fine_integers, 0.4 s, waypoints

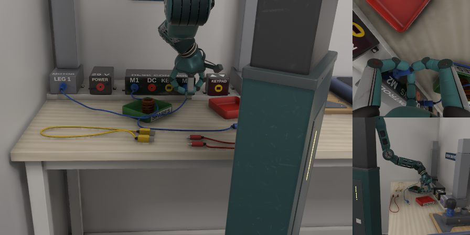R 258 -360 813, 12 -18 -98, 45 89 -11, 11, tips 0 -14 135, 10 6 135, -13 8 135. Base. Camera -233 637 1189, 43 -82 -38, -88 -48 4
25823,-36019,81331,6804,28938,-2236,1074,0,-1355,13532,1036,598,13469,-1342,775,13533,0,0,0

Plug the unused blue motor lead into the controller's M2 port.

26753,-37404,81758,6783,28887,-2281,722,0,665,11882,-1349,-736,10948,1312,-699,10903,-4,0,1
